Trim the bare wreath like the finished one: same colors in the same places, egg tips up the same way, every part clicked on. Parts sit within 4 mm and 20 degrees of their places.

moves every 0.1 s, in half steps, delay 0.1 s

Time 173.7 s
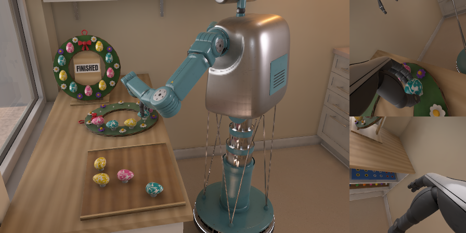C527 R531632698500600500423500564096t515488623i521606624m504606625e596639682 L460667589501600500474500403035t516482624i524431625m507433625e490618507

L500514500
L500512500
L500514500
L500516500
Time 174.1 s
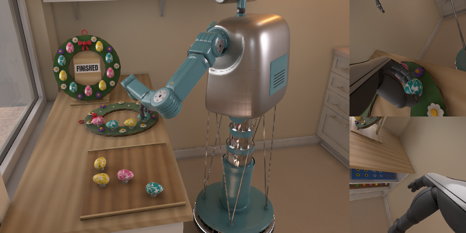C527 R531632698500600500423500564096t515488623i521606624m504606625e596639681 L460669589501600500473500404035t516482624i524431625m507433625e490619508

L500518500t502476494
L500516500500500500500t502473493i498512497m499511496
Lt502470492i498514496m499512496
L500508497t502468491
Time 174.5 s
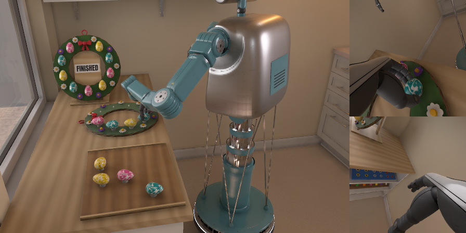C527 R531632698500600500423500564096t515488623i521606624m504606625e596639681 L460670589500600500473500404035t516483624i524431625m506434625e490619508

L498500499t502469492m499513496
L500496500m499513495
L500492500
Lt502472493i498513496m500512495
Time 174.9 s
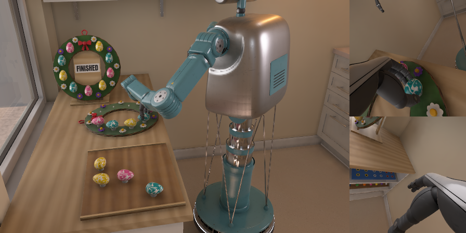C527 R531632698500600500423500564096t515488623i521606624m504606625e596639682 L460670589500600500473500404034t515482624i524431625m506434625e490619508

Lt503471492i498514496m500513495
Lt503470492i498515496
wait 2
L500494500
L500492500
hold
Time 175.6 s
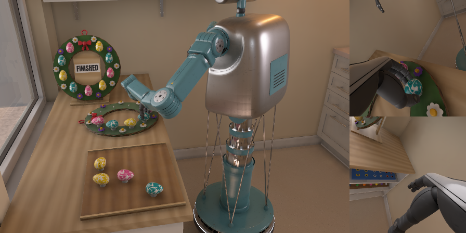C527 R531632698500600500423500564096t515488623i521606624m504606625e596639682 L460669589500600500473500404034t515482624i524431625m506434626e490618508

hold
hold
L500502500t501484497i499508498m500507497
L500508500t500501500i500501500m500501500
Li500499500m500499500
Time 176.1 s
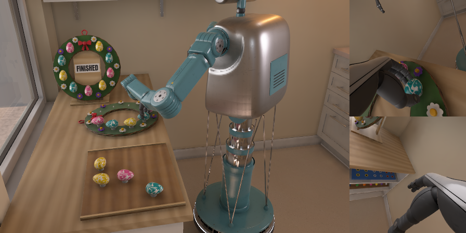C527 R531632698500600500423500564096t515488623i521606624m504606625e596639682 L460669589500600500473500404035t515482624i524430625m506433626e490619508

L500498500t500501500i500498500m500498500
L498486499t500501500i500498500m500498500
L499474494500496500500t500502500i500497500m500497500
L500462482500484500500t500506500i500492500m500489500
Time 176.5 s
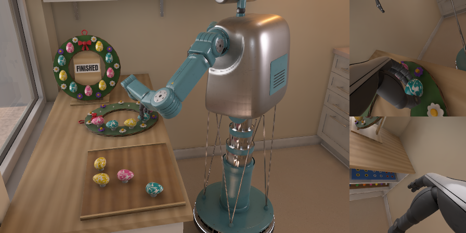C527 R531632698500600500423500564096t515488623i521606624m504606625e596639681 L460668589500600500474500404040t515485624i524428626m506431626e490617507

L499462463500468500500t500510500i500487500m500484500e525474453
L495474439500448500500t500506500e565498445
L494490418500430500500e601514443
L491500403500418500500t500499500e621520449
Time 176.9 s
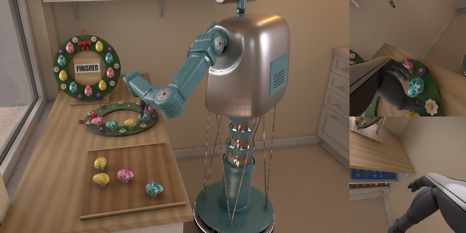C527 R531632698500600500423500564096t515488623i521606624m504606625e596639682 L459661579500600500501500400062t515493625i524416626m506416626e502616496

L490500394498414499500e627522464
L490500394498410499500
L490502394499410502500
L490502394499410502500
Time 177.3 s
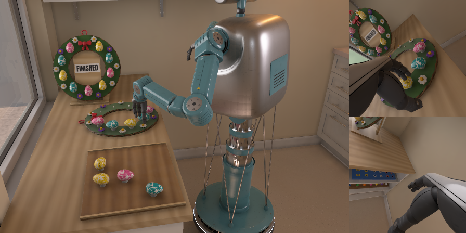C527 R531632698500600500423500564096t515488623i521606624m504606625e596639682 L458661558500600501559500420062t515492625i524415626m506415626e528621492

L490502394498410499500
L490502394498410499500
L492502396498410499500
L492502396500410500500
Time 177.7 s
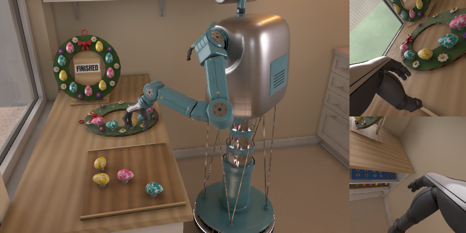C527 R531632698500600500423500564096t515488623i521606624m504606625e596639682 L456661533500600500598500479062t515492625i524415626m506415626e544627498

L491502397499410502500
L490502399497410500500
L490502399498410499500
L491504397500410500500
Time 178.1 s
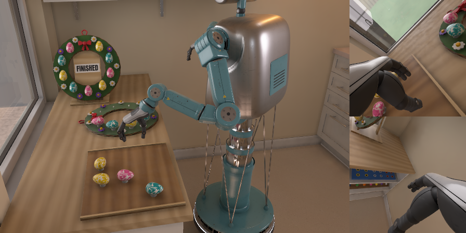C527 R531632698500600500423500564096t515488623i521606624m504606625e596639682 L455661514500600500594500534062t515492625i524415626m506415626e545634506

L491504397500410500500
L490502399498410499500
L487502399498412499500
L488502400500414500500
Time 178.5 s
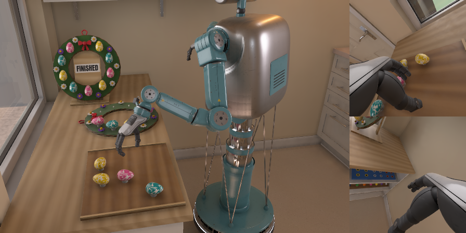C527 R531632698500600500423500564096t515488623i521606624m504606625e596639682 L453661492500600500555500584062t515492625i524415626m506415626e533639512

L490502407500416500500e418496503
L491504426500432497500
L492508447500452497500
L494512472500474500500
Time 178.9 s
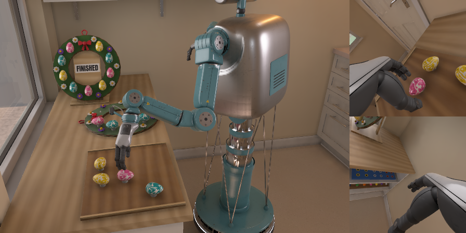C527 R531632698500600500423500564096t515488623i521606624m504606625e596639682 L452662473500600500501500600062t515492625i524415626m506415626e520638512

L498514490500490500500
L498512499
hold
hold
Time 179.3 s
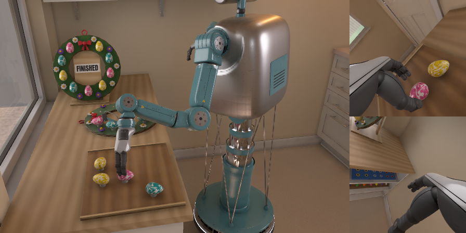C527 R531632698500600500423500564096t515488623i521606624m504606625e596639682 L451664471500600500496500600062t515492625i524415626m506415626e518638512

hold
L500510503t500498500i500502500m500503500
L500522503t500495500i500504500m500505500
L500530503i500504500m500506500
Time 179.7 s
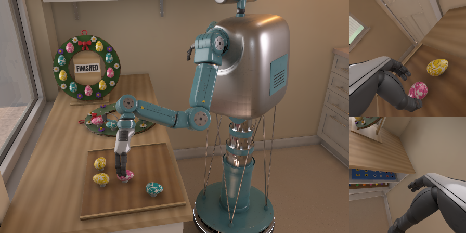C527 R531632698500600500423500564096t515488623i521606624m504606625e596639682 L451666472500600500497500600058t515490625i524417626m506417626e519638513

L500530503t500496500i500505500m500506500
L500524500t500496500i500505500m500506500
L500518500t500496500i500505500m500506500
Lt500496500i500505500m500506500
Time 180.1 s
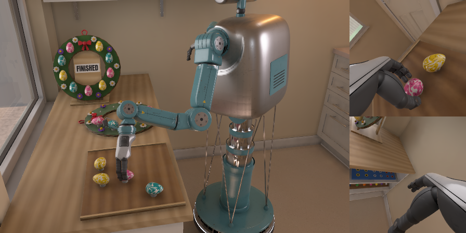C527 R531632698500600500423500564096t515488623i521606624m504606625e596639682 L451671472500600500497500600046t515485625i524423626m506425626e520639515

Lt500496500i500506500m500506500
Lt500496500i500506500m500506500
Lt500496500i500506500m500506500
Lt499500500i500506500m500502499
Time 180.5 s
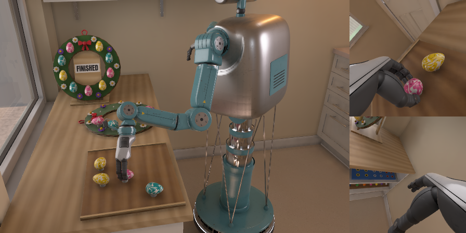C527 R531632698500600500423500564096t515488623i521606624m504606625e596639682 L451671472500600500497500600036t515482625i524429626m506431626e520640515

L500498500t500499500i500501500m500502499
L500484500t501488498i499505499m500506498
L499466507500502500500t502476494i499509497m500511496
L496446527499514502500t503469491i498514496m499514495
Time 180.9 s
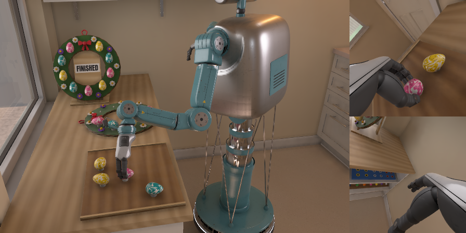C527 R531632698500600500423500564096t515488623i521606624m504606625e596639682 L451668472500600500497500600033t515480624i524431626m506433625e519639514

L494436555500528500500m499514494e509494489
L492440592500548500500t502471491i498515495m499516494e519498492
L490454620500562500500e524504499
L487476639501572498500e525508505
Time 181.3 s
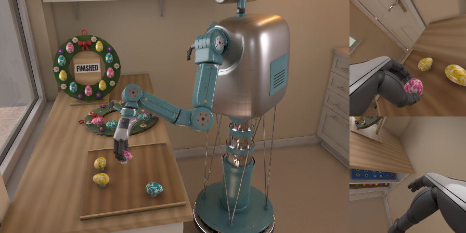C527 R531632698500600500423500564096t515488623i521606624m504606625e596639682 L449656489499600499527501596032t516479624i523431625m506433625e523639513

L485492648501578498500e521506506
L486500651501580498500e513504506
L486502651501578498500e503502503
L486502651503578500500e489500501
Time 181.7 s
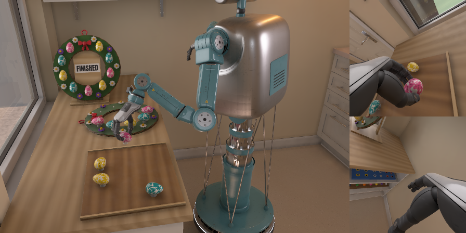C527 R531632698500600500423500564096t515488623i521606624m504606625e596639682 L446655520500600499574500567032t516479624i523432625m506433625e526640514

L483500651503578500500e477498502
L483500651503580500500e465496505
L483500651503580500500e452494508
L486502651503578500500
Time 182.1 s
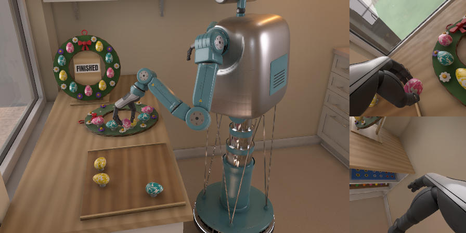C527 R531632698500600500423500564096t515488623i521606624m504606625e596639682 L443655550500600499598500518032t516479624i523432625m506433625e518639515

L486500651503578500500
L485500652503580500500
L483500651503580500500
L484500650502578501500
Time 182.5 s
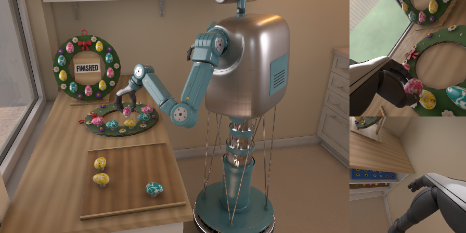C527 R531632698500600500423500564096t515488623i521606624m504606625e596639682 L440655581501600499593499463032t516479624i523432625m506433625e503637521

L484500650502578501500
L483500651503578500500
L483500651503578500500
L484500647503576500500
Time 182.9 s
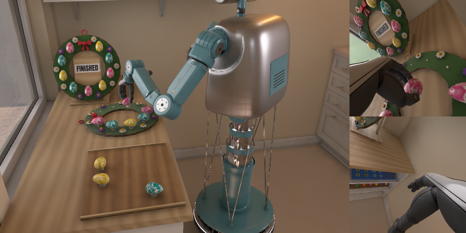C527 R531632698500600500423500564096t515488623i521606624m504606625e596639682 L437655612500600499559499420032t516479624i523432625m506433625e487633537

L486500638503572500500
L487512611503558500500
L490528579503542500500
L495536545503522500500
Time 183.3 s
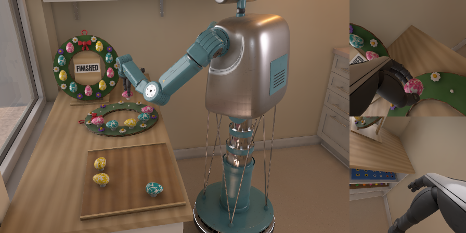C527 R531632698500600500423500564096t515488623i521606624m504606625e596639682 L434658635501600499521499402032t516479624i523432625m506433625e478626556

L498532519502508501500
L500520503t501470491i499515496m500514494
L498508499502500501500
hold
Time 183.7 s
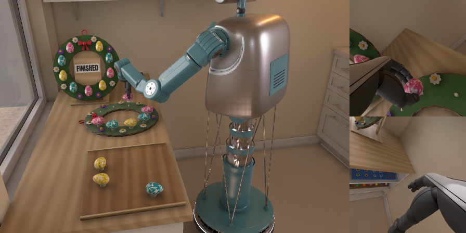C527 R531632698500600500423500564096t515488623i521606624m504606625e596639682 L434663637500600500517500402032t515479624i524432625m506433625e479627558

hold
L500500500
L500506500
L499516502
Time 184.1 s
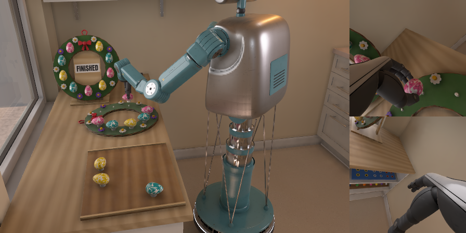C527 R531632698500600500423500564096t515488623i521606624m504606625e596639682 L434663637500600500518500402032t515479624i525432625m507433625e479627558

L497522503
L499522504
L499520502
L500516500
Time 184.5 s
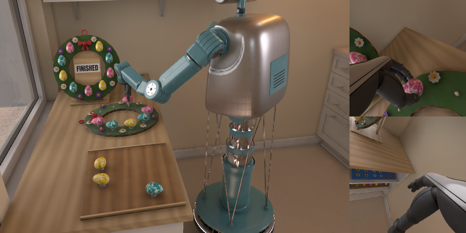C527 R531632698500600500423500564096t515488623i521606624m504606625e596639682 L433667638500600500518500402032t515479624i525432625m507433625e479628559

L500514500
L500514500
L500514500
L500516500t504470491m499515495
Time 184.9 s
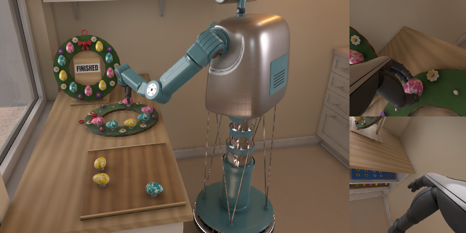C527 R531632698500600500423500564096t515488623i521606624m504606625e596639682 L433670638500600500518500402032t514479624i525432625m507433625e480628559

L500518500
L500518500
L501514498
L501506498
L501500498
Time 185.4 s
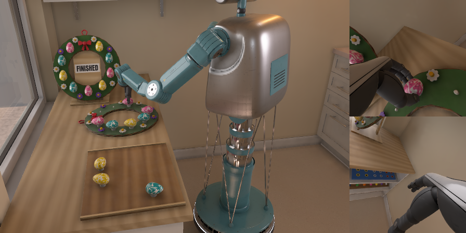C527 R531632698500600500423500564096t515488623i521606624m504606625e596639681 L433670638500600500518500402032t515480624i525432625m507433626e480628559

L501494498
L500492500
hold
L500494500
hold
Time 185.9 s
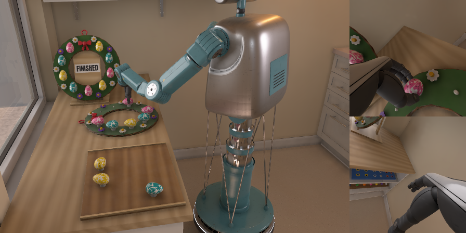C527 R531632698500600500423500564096t515488623i521606624m504606625e596639682 L433669638500600500517500402032t515480624i525432625m507433626e480628559

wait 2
L500500500t502484497i498507498m500508497
L500502500t500499500i500501500m500501500
Lt500501500i500499500m500499500
L500498500t500501500i500498500m500498500
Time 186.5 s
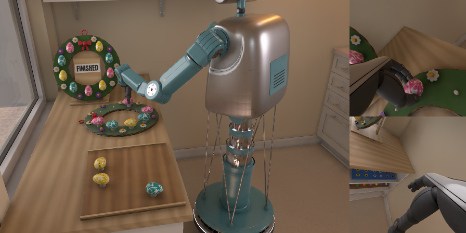C527 R531632698500600500423500564096t515488623i521606624m504606625e596639682 L433670638500600500518500402035t515482625i525431626m507432626e480628559

L501488498t500501500i500498500m500498500
L502474494500498500500t500502500i500497500m500498500
L506462474500488500500t500506500i500492500m500490500
L512462448498476499500t500510500i500487500m500486499e513518449
